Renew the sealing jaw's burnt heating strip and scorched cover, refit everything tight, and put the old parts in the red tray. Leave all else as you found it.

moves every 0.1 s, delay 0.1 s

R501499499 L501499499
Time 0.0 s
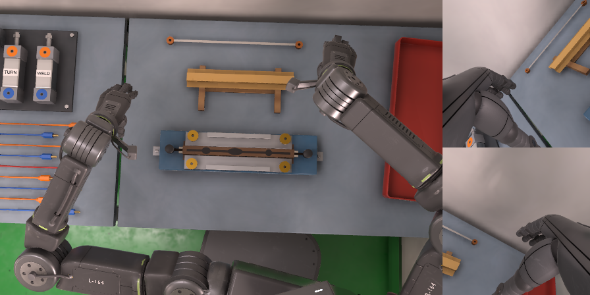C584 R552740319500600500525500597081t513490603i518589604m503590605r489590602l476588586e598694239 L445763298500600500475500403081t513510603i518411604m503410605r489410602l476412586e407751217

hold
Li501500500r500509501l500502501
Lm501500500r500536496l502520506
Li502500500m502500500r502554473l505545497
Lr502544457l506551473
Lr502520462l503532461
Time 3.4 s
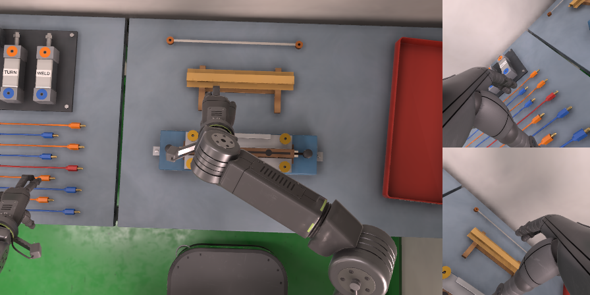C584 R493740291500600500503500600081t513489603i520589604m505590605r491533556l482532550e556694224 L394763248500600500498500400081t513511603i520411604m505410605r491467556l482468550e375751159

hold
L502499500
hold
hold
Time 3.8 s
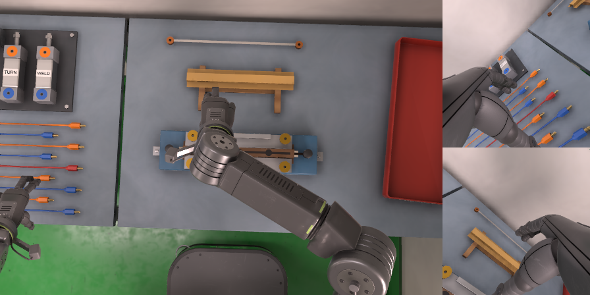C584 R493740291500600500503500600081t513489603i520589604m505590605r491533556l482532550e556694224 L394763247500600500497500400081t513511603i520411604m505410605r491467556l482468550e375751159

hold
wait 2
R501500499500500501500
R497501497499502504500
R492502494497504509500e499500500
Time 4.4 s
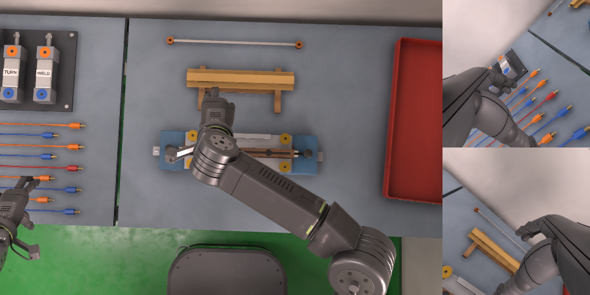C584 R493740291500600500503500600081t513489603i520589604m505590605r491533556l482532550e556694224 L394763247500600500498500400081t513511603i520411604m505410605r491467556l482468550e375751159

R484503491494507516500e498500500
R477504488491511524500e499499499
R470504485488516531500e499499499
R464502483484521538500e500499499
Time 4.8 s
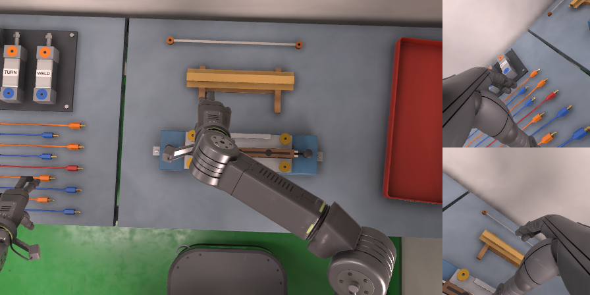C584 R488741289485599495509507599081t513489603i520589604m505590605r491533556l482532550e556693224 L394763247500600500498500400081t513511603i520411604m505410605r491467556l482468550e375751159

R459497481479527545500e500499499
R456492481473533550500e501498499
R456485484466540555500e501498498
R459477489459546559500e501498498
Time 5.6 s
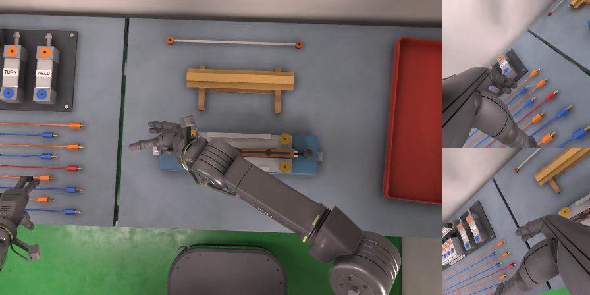C584 R459731282402518508520589541081t513489603i520589604m505590605r491533556l482532550e556692222 L394763247500600500498500400081t513511603i520411604m505410605r491467556l482468550e375751159

R515478535429567571500
R530489539427568572500
R543502539426569574500
R555515535428571576500e502497497
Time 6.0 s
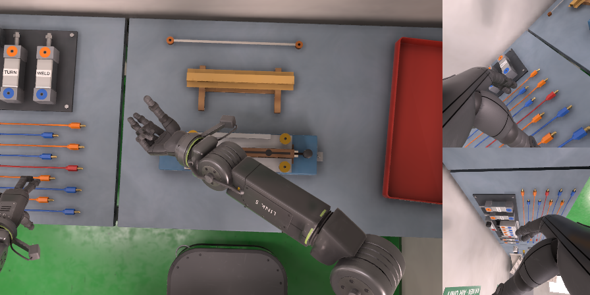C584 R462722294438484577449582475081t513489603i520589604m505590605r491533556l482532550e557690221 L394763247500600500498500400081t513511603i520411604m505410605r491467556l482468550e375751159

R564527528432573577500e502496496
R570536519439576576500e501496495
R573542508446578574500e500495495
R574547495454580570500e499495495
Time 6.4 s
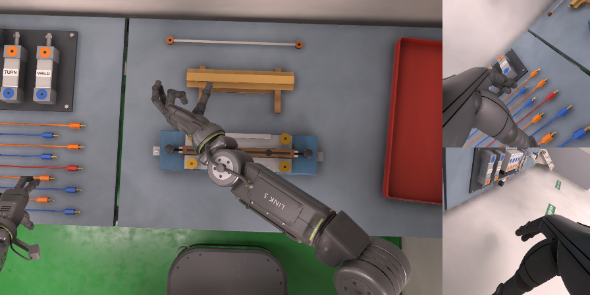C584 R483730306509537592401497511081t513489603i520589604m505590605r491533556l482532550e559689220 L394763247500600500498500400081t513511603i520411604m505410605r491467556l482468550e375751159

R572548484462582564500e499495495
R570546474470582555500e499496495
R565542465476581547500e499496496
R559537459481578538500e499496496
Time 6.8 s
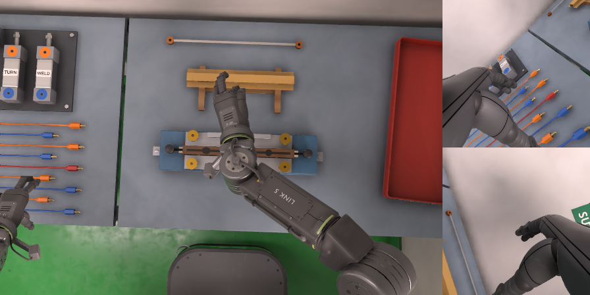C584 R507748302522588542469466589081t513489603i520589604m505590605r491533556l482532550e560688218 L394763247500600500498500400081t513511603i520411604m505410605r491467556l482468550e375751159

R553531455486573529500e499497497
R546526454489567521500e498497497
R539520455491559514500e498498498
R532515458493551509500
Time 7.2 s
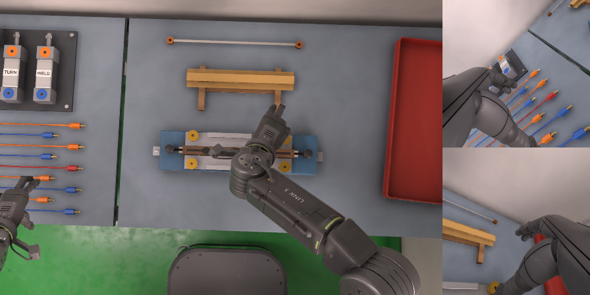C584 R525759287506599510556488582081t513489603i520589604m505590605r491533556l482532550e560686216 L394763247500600500498500400081t513511603i520411604m505410605r491467556l482468550e375751159

R525510463494542505500
R518507470496533503500
R512504478497523501500
R507502487498514500500
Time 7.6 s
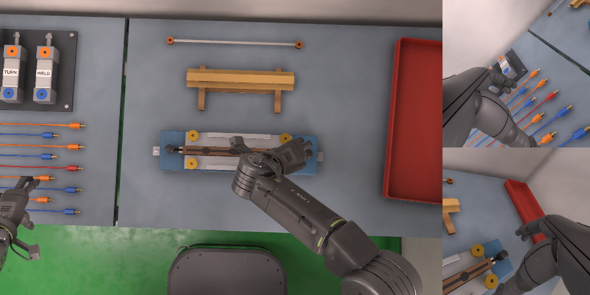C584 R534764275500600502590499543081t513489603i520589604m505590605r491533556l482532550e560685216 L394763247500600500498500400081t513511603i520411604m505410605r491467556l482468550e375751159

hold
hold
hold
R501499499
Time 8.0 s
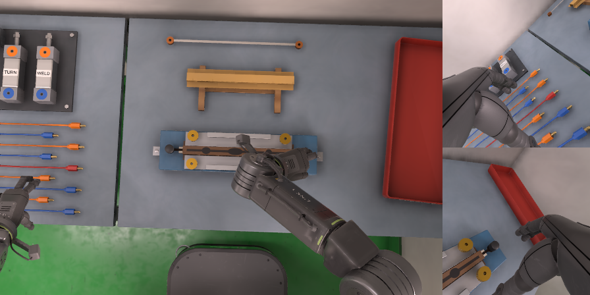C584 R536765272500600500595500531081t513489603i520589604m505590605r491533556l482532550e560685216 L394763247500600500498500400081t513511603i520411604m505410605r491467556l482468550e375751159

hold
hold
R502499498
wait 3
R501505499t500502501i500496501m500498500
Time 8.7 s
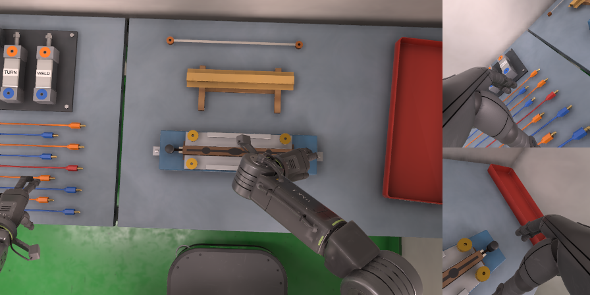C584 R536764271500600500595500532081t513489603i520589604m505590605r491533556l482532550e560685216 L394763247500600500498500400081t513511603i520411604m505410605r491467556l482468550e375751159

R501511498500499501500t500507501i500490501m500493500
R501520498t500511501i500486501m500488500
R501525499t500512501i500488500m500488500
R501523499t500512500i500489500m500488500
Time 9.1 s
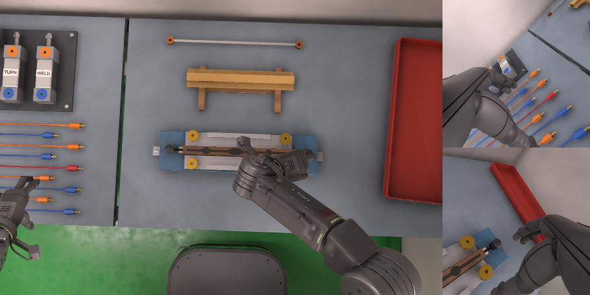C584 R536768271500600500595500532068t513498605i520577606m505580605r491533556l482532550e560686217 L394763247500600500498500400081t513511603i520411604m505410605r491467556l482468550e375751159

R501517499t500512500i500490500m500488500
R501510498t500511500i500496500m500490500
Rt500504500i500496500m500495500
R501501499t500503500m500497500
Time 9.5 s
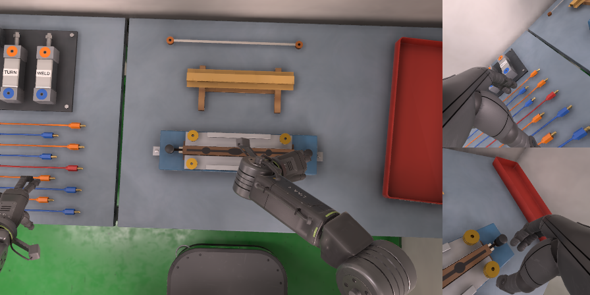C584 R536774271500600500595500533042t513512605i520567606m505567605r491533556l482532550e560689219 L394763247500600500498500400081t513511603i520411604m505410605r491467556l482468550e375751159

Rt500510499i500493499m500495499r500501499l501501499
Rt500501500i500499500m500499500l501500500
Rt500499500
hold
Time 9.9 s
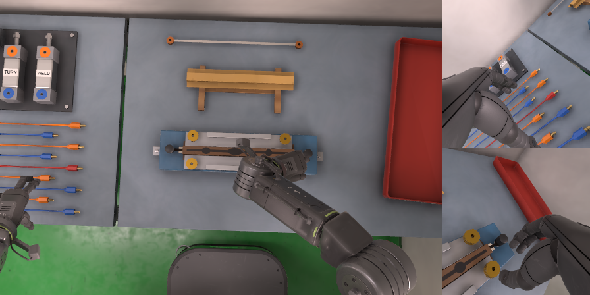C584 R536774271500600500595500533034t513516605i520563605m505564605r491534555l482533550e560689220 L394763247500600500498500400081t513511603i520411604m505410605r491467556l482468550e375751159

L502500499
L503501500500501499500
L504503501500502498500e500504502
L506505502500503497500e500507502
L509507503501504496500e501510505
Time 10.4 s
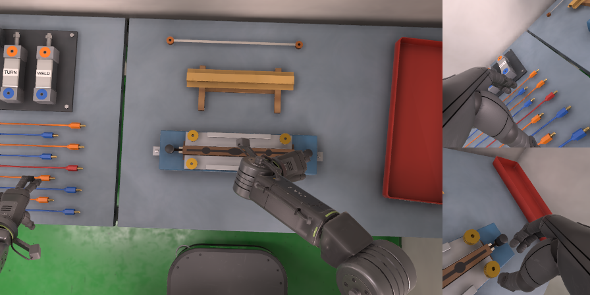C584 R536774271500600500595500533038t513514605i520564606m505565605r491534555l482532550e560689220 L395763247501600500497500400081t513511603i520411604m505410605r491467556l482468550e375752159

L512508504501505495500e501511505
L514510505501506494500e501513506
Re496499499 L517511507501507493500e502514509
L521512509501508492500e502516511
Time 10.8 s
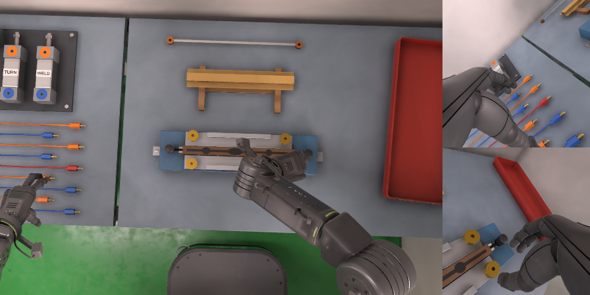C584 R536774271500600500595500533038t513514605i520564606m505565605r491534555l482532550e560689220 L398766249506600500492501400081t513511603i520411604m505410605r491467556l482468550e375755161

L525511511502509491500e503517515
L529511512502511491500e503517516
L534511513502512491500e503517518
L538509514503514491500e504516522
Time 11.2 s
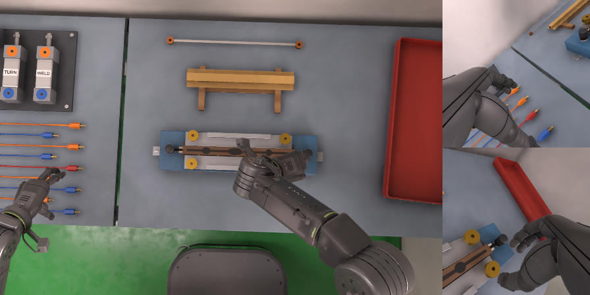C584 R536774271500600500595500533038t513514605i520564606m505565605r491534555l482532550e559688219 L406770253516599501482503402081t513511603i520411604m505410605r491467556l482468550e376760165

L542508515503515491500e505515526
L546505516504517491500e506514529
L550503516504517492500e506511531
L553501515504518493500e507508534
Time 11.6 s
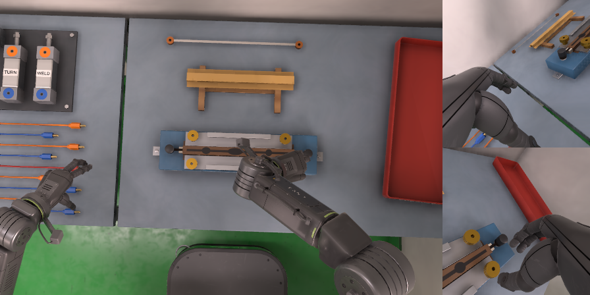C584 R536774271500600500595500533038t513514605i520564606m505565605r491534555l482532550e559688219 L419773258525597500466509406081t513511603i520411604m505410605r491467556l482468550e377765173

L555499513504519494500e508504537
L555497511504520495500e508500537
L555495509504520497500e508496537
L553494507504519499500e509491538
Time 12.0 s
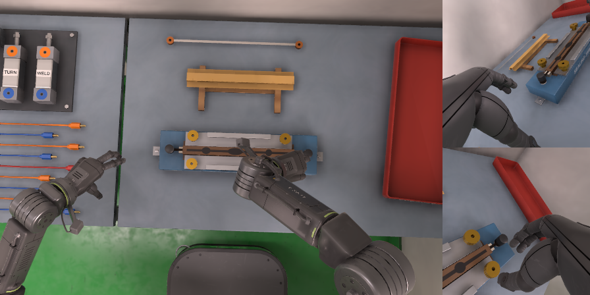C584 R536774271500600500595500533038t513514605i520564606m505565605r491534555l482532550e559688219 L436774263531595497448515416081t513511603i520411604m505410605r491467556l482468550e379766184

L551494505505519500500e508486535
L547495503505518502500e508482533
L543495502504517503500e508475532
L537496500504515505500e507471528
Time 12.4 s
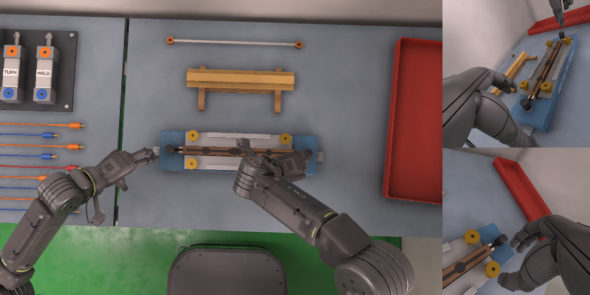C584 R536774271500600500595500533038t513514605i520564606m505565605r491534555l482532550e559688219 L453772265531595495431518430081t513511603i520411604m505410605r491467556l482468550e382763196

L531497500504513507500e507470525
L524498499504512508500e507469521
L518499500504510508500e507468518
L513499500503508508500e505467514
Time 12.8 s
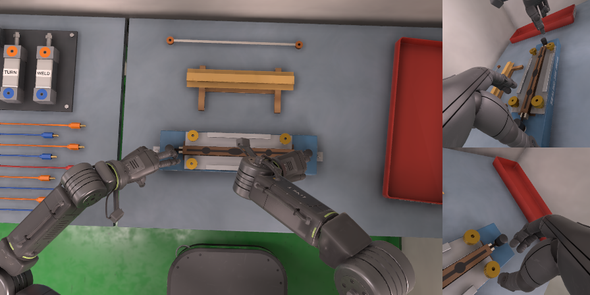C584 R536774271500600500595500533038t513514605i520564606m505565605r491534555l482532550e559688219 L463771266523597494419516443081t513511603i520411604m505410605r491467556l482468550e384753205

Re500503501 L508500501503506509500e505468510
Re500502502 L503500501503505509500e504469507
L499500501503504508500e504471504
L497500501502502508500e503473502
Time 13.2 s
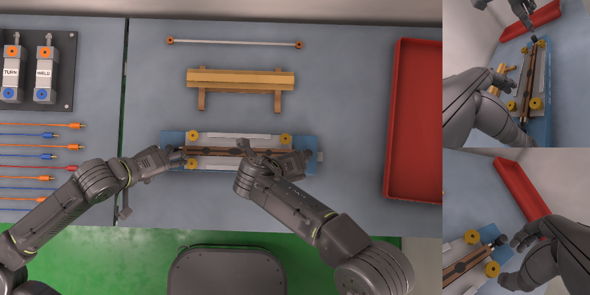C584 R536774271500600500595500532038t513514605i520564606m505565605r491534555l482532550e559689219 L466772267513599496414509450081t513511603i520411604m505410605r491467556l482468550e386743209

L495499502502501507500e502477500
L494499502502500506500e502479499
L493499502502500505500e502481498
L494499501502500504500e502486499
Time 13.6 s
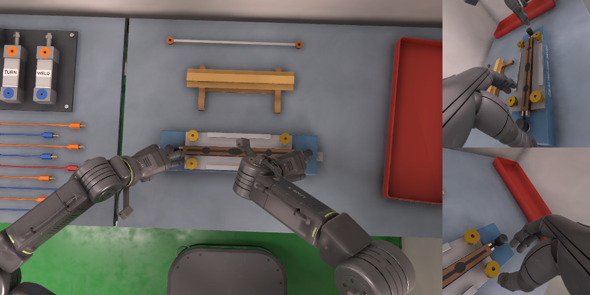C584 R536774271500600500595500533038t513514605i520564606m505565605r491534555l482532550e559689219 L464772267505600498412503452081t513511603i520411604m505410605r491467556l482468550e386735209

L495499501501500504500e501490499
Le501493500
L499499500
hold
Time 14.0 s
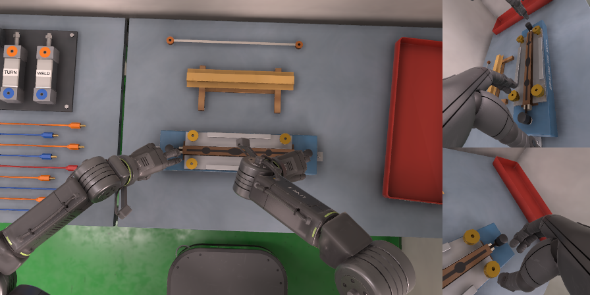C584 R536774271500600500595500533038t513514605i520564606m505565605r491534555l482532550e559688219 L462772268501600500412500452081t513511603i520411604m505410605r491467556l482468550e387731208

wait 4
L502499498
hold
hold
hold
L506499500500511500500t500499500i500503501m500501500
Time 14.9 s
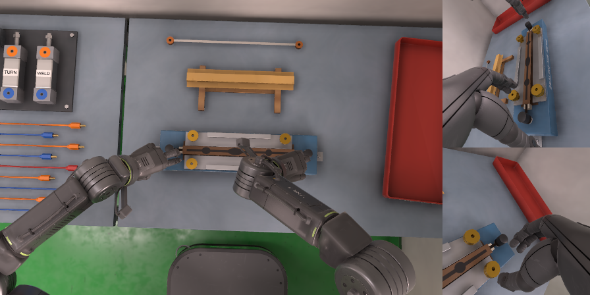C584 R536774271500600500595500533038t513514605i520564606m505565605r491534555l482532550e559688219 L462772268500600500412500452081t513511603i520411604m505410605r491467556l482468550e387730208

L511500501500523500500t500494501i500509501m500507500
L518502504500540500500t500489501i500514501m500512500
L524503506500553500500t500485501i500512500m500512500
L529504507501562500500t500487500i500510500m500512500e544506549
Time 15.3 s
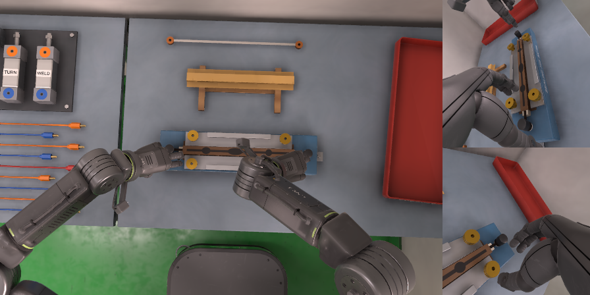C584 R536774271500600500595500533038t513514605i520564606m505565605r491534555l482532550e559688219 L465772269499600499404499471073t513505604i520421606m505417605r491467556l482468550e390731212

L531504506500565499500t500488500i500511500m500512500e554497550
L529503505500560499500t500494500i500504500m500511500e558482543
L526503503500554499500t500494500i500504500m500505500e565457533
L519501502501541499500t500497500m500501500e562445520
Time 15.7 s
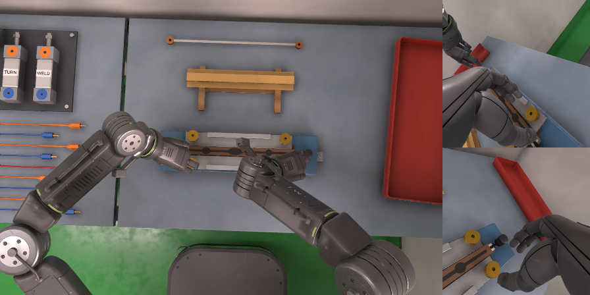C584 R536774271500600500595500533038t513514605i520564606m505565605r491534555l482532550e559689219 L474774271499600499408500540045t513490605i520433606m505432605r491467556l482468550e405730228

L511500502501527500500t501483497i499510498m500506498r500499498l501499498e552448509
L505498502502514500500t500499500i500502500m500502500r500499500l501500500e535465503
hold
Lm500498501r500500501l500500501
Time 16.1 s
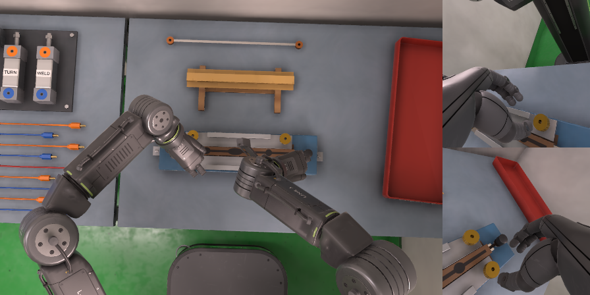C584 R536774271500600500595500533038t513514605i520564606m505565605r491534555l482532550e559688219 L479774272500600500430500571029t513479603i519439605m505437604r492466555l482467549e422715233

Lt500503500
hold
hold
R502508498500501500500t500501500i500499500m500499500 L501509498t500499500i500501500m500501500
R503519497 L502519498500501500500e497518507
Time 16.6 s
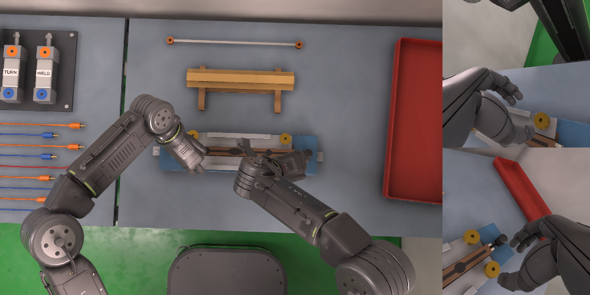C584 R536774271500600500595500533038t513514605i520564606m505565605r491534555l482532550e559688219 L479774273500600501431499572038t513486604i520436606m505436605r492466556l482467550e424713233

R504533497 L503534497499501500500e495530510
R504542497e501524522 L504542498e496534511
R503540497e503526522 L503540498
R502531497 L502531498
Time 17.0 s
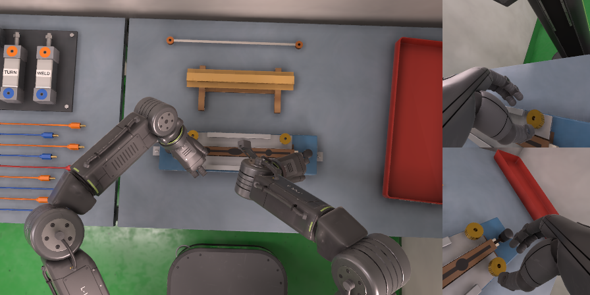C584 R537783271500600500595500532037t513515605i520563606m505564605r491534555l482532550e558692223 L479783272500600500431500573036t513485604i520437606m505436605r492466556l482467550e422720235

R501518498 L502518498e499516504
R501508498501501500500
hold
Rt500503500i500496500m500497500 Lt500498500i500504500m500503500
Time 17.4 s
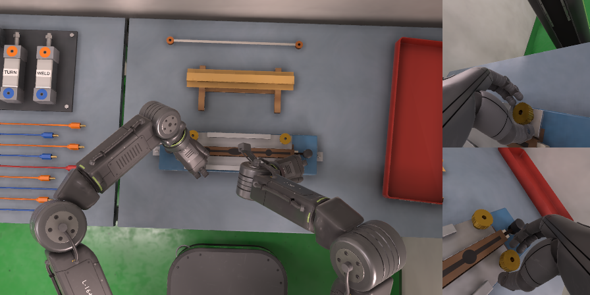C584 R537791270500600500595500532036t513515605i520563606m505564605r491534555l482532550e559697227 L480791272500600500431500573036t513485604i520437606m505436605r492466556l482467550e422725237

R500500499500500500500t500508500i500491500m500492500 Lt500492500i500509500m500508500
Rt500505500i500496500m500496500 Lt500493500i500504500m500506500
R500499499t501514497i499493498m500493498r500500499l500501499 Lt501487497i499506498m500506498r500500499l500500499
Rt503529489i498485495m500486494r500500497l500500498 Lt503471489i498515495m499514494r500500497l500500498
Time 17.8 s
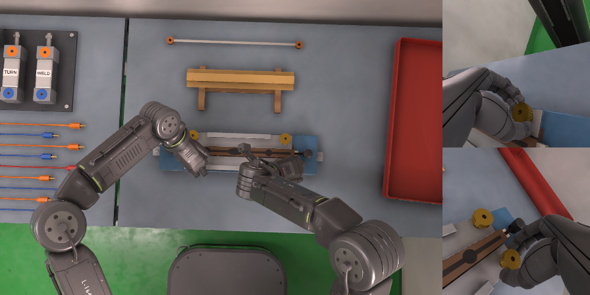C584 R537792270500600500595500531026t513520605i520558606m505559605r491534555l482532550e559697227 L480791272500600500431500573025t513480604i520443606m505442605r492466556l482467550e422726237

Rt506542476i497477490m499479489 Lt506457476i497523490m499521489
Rt506542474i497476490m499478489l501500498 Lt506456474i497524490m499522489l501500498
Rt506543473i497474489m499477489r500500498l501500498 Lt506456473i498525489r500500498l501499498
Rr500500498 Lm499522489r500500498
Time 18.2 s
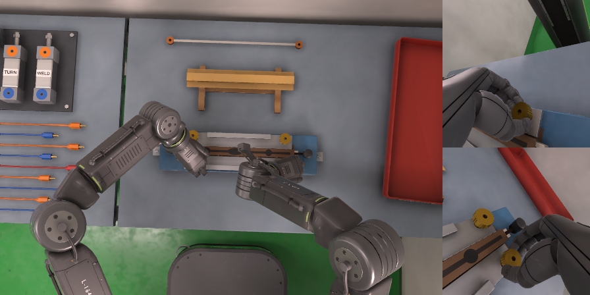C584 R537792270500600500595500531019t514525604i517557605m503556604r492534553l482533548e558698227 L480792272500600500431500573020t513477604i519445605m505444604r492466553l482467548e421726237

Rt504542473i499473488r500500498l500500498 Li492519491m498523487r500500498l500500498
Ri495476489m499477488r500500498l500500498 Lt509459476i493517493m497522489r500500498l500500498
Rt506540476i494479491m497478489r500500498 L501499499t510463480i495516493m498520490r500500498
Rt507536481i494482493m498480490r500501498l500501498 Lt509465483i498517494m500518492r500500498l500500498
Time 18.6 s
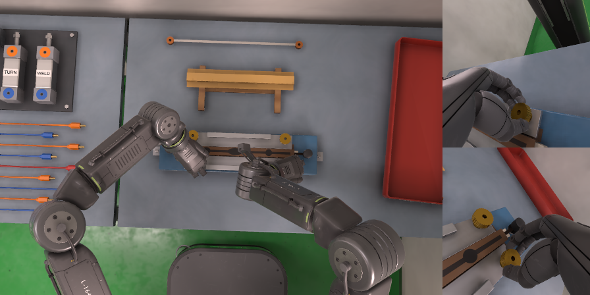C584 R537791270500600500595500531018t511525604i523554605m506557605r492534550l482533546e558697227 L480792272500600500431500573019t510476604i520446605m504444605r492466551l482466546e421726237

R502499498500487500500t507531485i496484494m499483492r500501498e514503501 L501499498500487500500t508467484i497516494m499517492r500499498
R501499498500463500500t507531486e538506499 L500500498500463501500t507468485l500499498e467511486
R502499498500441500500i498484494m500484493r500501499l500501499e560508495 L501500498501441501500t506469486i496515494m498516493r500499499e451511476
R501500499500427501500t505531486e583523493 L501500499501427500500r500499499
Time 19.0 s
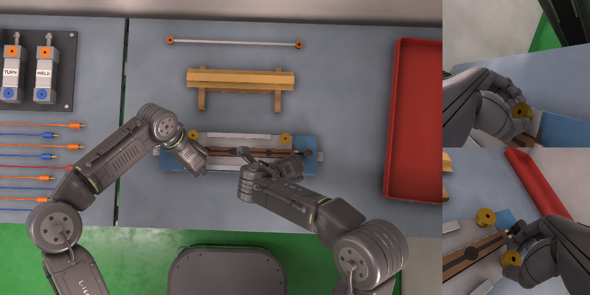C584 R537792270500600500590500544020t512524604i521555605m506557605r492535548l482534544e562698227 L480792272500600500422500563019t512477604i521446605m506444605r492465548l482466544e418726235

R500499499500424501500e597541489 L501499499501424499500t506467484i497516493m499517492e460487469
R500499499501427501500t505534483i497483493m500484492r500501499l500501499e599556484 L502499499501427498500t506464481i496519492m501518491
R501499499501433501500t505536480i496480492m500482491e588562478 L502499499500433498500t506461477i496523491m501521490r499499499
R501499499502444500500t506539478i496479491m500480490e566551477 L501499498501444498500t506458474i496524490m499521489e529433487
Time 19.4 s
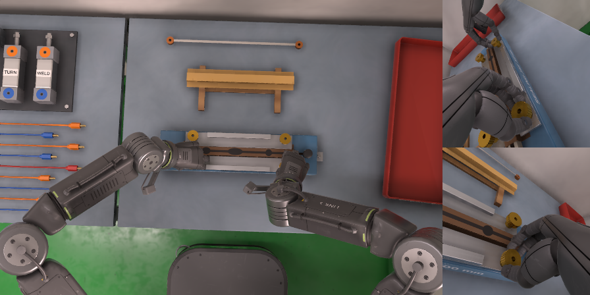C584 R537792270500600498530502595019t513524604i521555605m504556605r492536547l482535543e591708224 L480792272497600500401497486019t515476604i520445605m505445604r492465547l482465543e405723226

R502499500502455500500t507540477i496478491m500479490 L500499498500455498500t504456472e531445491
R502499500502462500500t507541475i497477490m500478489 L500499497500463498500t502457473m503517490e520471495
R501499500501465501500t506542474i498476490m500479489 L501499496500466499500t502458475i495522490m499518490e501499500
R500499499500463500500t500527489i500486496m499488495 L501499497501463500500t502475490i496512496m498512495e488522506
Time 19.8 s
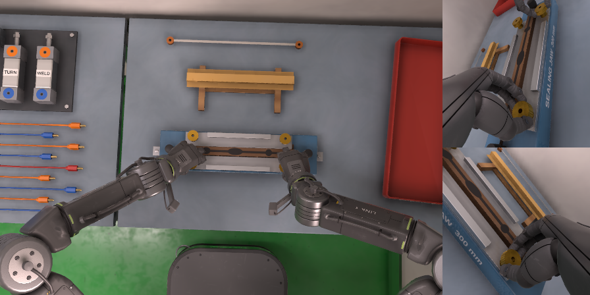C584 R538792270501600500473501596019t516523604i518555605m505555605r492536547l482535542e608720218 L480792272499600499424499435019t515476604i523446605m507445605r491464547l482465543e412705222

R499500498500456500500t498503499i497499499m497497499 L501499499501456500500t505498500i500501500m499504500e485538512
R499499499500450500500t498501500i497500500m497499500e510516495 L500499500502449500500t507501501i501500500m499503500e494542519
R500499500501445501500t499501500i498499500e513541500 L499499500501443500500i501500500
R501500500501440501500t498506500i501500500m501499500r500498509l501497508e509553508 L500499500501439500500t504499500e532510525
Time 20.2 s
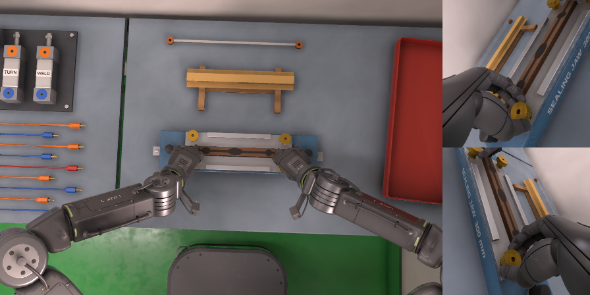C584 R538792270501600499432502574022t515522604i519557605m505557605r492536547l482535542e611721214 L480792272500600499461499408022t513478604i522445605m506442606r491464547l482465543e408714225

R502500500500435501500t499517496i501495499m501495498r500498507l501498506 L500500500501434500500t497495499i497502500m499503499r501502508l501502507e554487524
R501500499500429501500t499527491i500489497m500490496r500499503l500499503 L500500499501429501500t497487497i496506499m499507498r501502507l501502506e577465519
R499500499499426502500t500530487i498484495m499486494r500500498l500500498e469523534 L499500499501427502500t499478493i497510497m498512495r500501503l500500503e591455510
R499499498499430502500t499526489i498485495l500500498e463513535 L498499499501431502500t501474489i497514495m499516493r500500498l500499498e584465504
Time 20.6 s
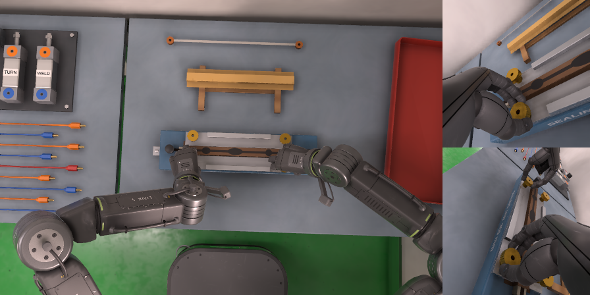C584 R538792270502600500401502513021t516524605i520558606m505558605r492534553l482533548e612736218 L481792272502600499531498405021t514476604i521444605m506441606r492466553l482467548e422712232

R498499498499436502500t499523491i498486496m500487495r500500498l501501498e458499534 L497499498501437502500t501476491m499515494e571478500
R498499498500447501500t499514496i499491498m500492498l500500499e458483529 L497499497500448502500t500486496i499508498m500509497r500500499l501500500e554490499
R498499498500465500500t500502500i500499500m500498500r500500501l500500501 L498499497500466501500t499498500i500501500m500501500r500500501l500500501
Rt501500500i500501500m500501500 Lt499501500i500499500m500498500
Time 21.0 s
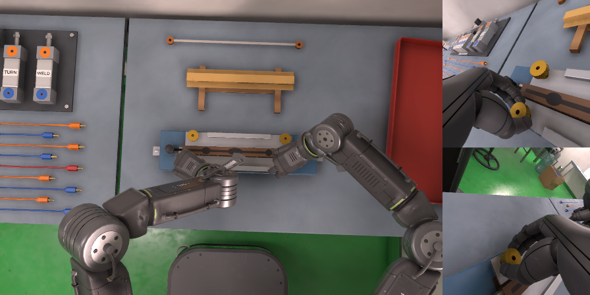C584 R538792271499600500417499444020t516524605i520558605m505557605r492534550l482534545e600737228 L481792272501600500586500449019t515476604i520445605m505442605r492466551l482466546e446703233

Rt500500499i500502500m500502500 Lt499501500i500498500m500498500r500500502l500500501
Rt500499500i500503500m500503500 Lt499501500i500498500m500498500r500500501
Rt499499500i500503500m500503500 Lt499502500i500498500m500497500
Rt498494500i500505500m500505500r500500501l500500501 Lt499506500i499494500m500495500r500500501l500500501
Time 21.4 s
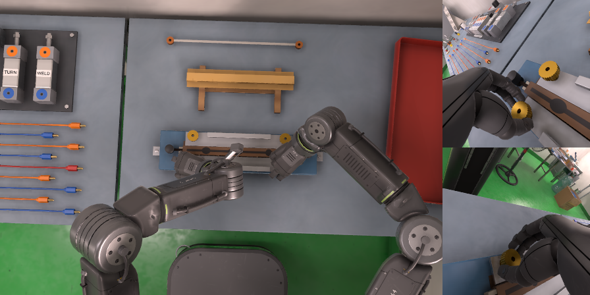C584 R538791270499600500427499432026t517521605i520560606m505559606r492534552l482533547e596734231 L481792272500600500593500463025t515478605i521442606m505440605r492466553l482466547e450702233

Rt497493500i500502500m500503500r500500502 Lt498507500m500498500r500500502
Rt496494500l500499502 L499499499t498505500i499497500l500500501
Rt498498500r500500502 Ll500500501
Rl500500501 Lr500500501
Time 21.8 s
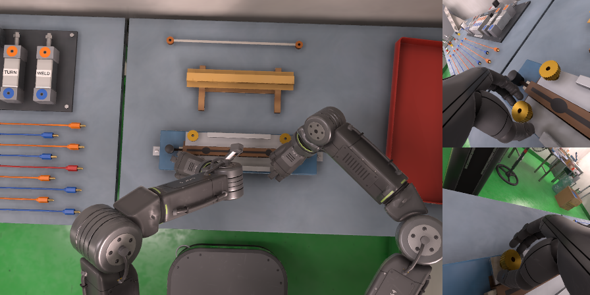C584 R538792270500600500427500432036t514515605i520563606m505563606r492534553l482533548e596734231 L480792272500600500593500463035t513484605i520436606m505436605r492466554l482467548e450702233

Rr500500502l500500501
R500499499500509500500e504496497 L499499499500509500500l501501501
R500498499500532499500t499501500 L499498499500532500500
R500497499500555499500e534487473 L499498499500555500500e463493493
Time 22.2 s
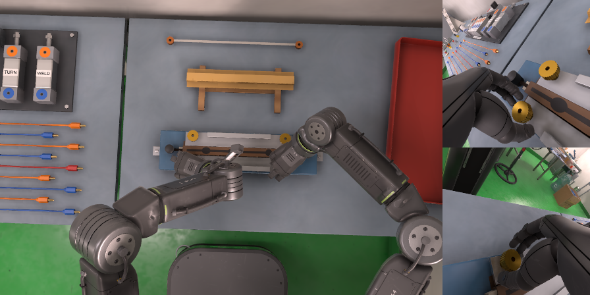C584 R538792270500600500424500435036t513515605i520563606m505563606r492534556l482533550e596734230 L480791272500600500591500458035t513485605i520437606m505437605r492466555l482467550e450702233

R500497499501571500500 L500498498500570500500e442501492
R499497498501575501500 L501499497500574499500e421521495
R499498499501571502500e523471469 L500499498500571499500e412540495
R497498499501566502500 L499499499500566499500e412553492
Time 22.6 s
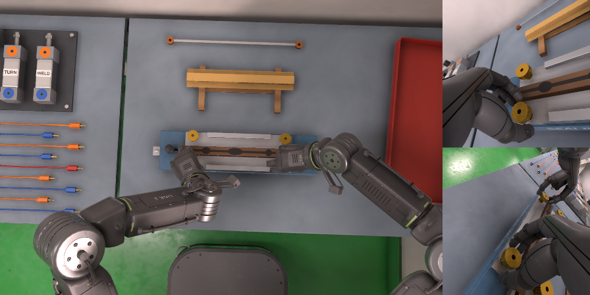C584 R538791270502600500400502505035t512516605i520563606m505563606r492534556l482533550e608728221 L481791272500600499538499407035t513485605i520437606m505437605r492466555l482467550e434702230

R497498499501558502500e486445487 L497499500501558499500e428548487
R498497498501550502500e473441493 L497499500502551499500
R499497496500544502500e478461497 L497499500502545499500e461527484
R499498496500541502500e494492500 L499499499501542499500
